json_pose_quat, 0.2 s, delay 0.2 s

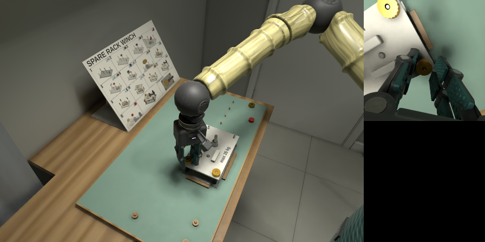R 615 70 92, 0 1 -100, 48 88 1, 30. Camera 308 439 701, 49 -54 -69, -73 -69 2
{"arm": {"position": [0.615, 0.070, 0.092], "rotation": [0.001, 0.247, 0.969, 0.003], "gripper": 0.030}}

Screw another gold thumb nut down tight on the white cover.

{"arm": {"position": [0.615, 0.070, 0.091], "rotation": [0.000, 0.021, 1.000, 0.002], "gripper": 0.014}}
